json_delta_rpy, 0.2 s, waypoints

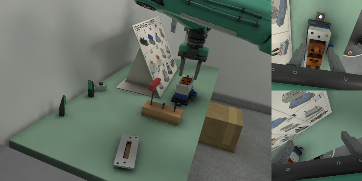R 658 -126 1029, 0 0 -100, 0 -100 0, 110. L 467 61 893, 1 1 -100, -94 -34 -1, 50. Camera 27 927 1217, 58 -71 -41, -74 -67 12

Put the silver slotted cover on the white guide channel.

{"right": {"position": {"x": 0.0, "y": -0.1, "z": -0.1}, "rotation": {"roll": -0.1, "pitch": 0.0, "yaw": 0.0}}, "left": {"position": {"x": -0.1, "y": 0.0, "z": -0.5}, "rotation": {"roll": 0.0, "pitch": -0.1, "yaw": 0.0}, "grip": 0.66}}
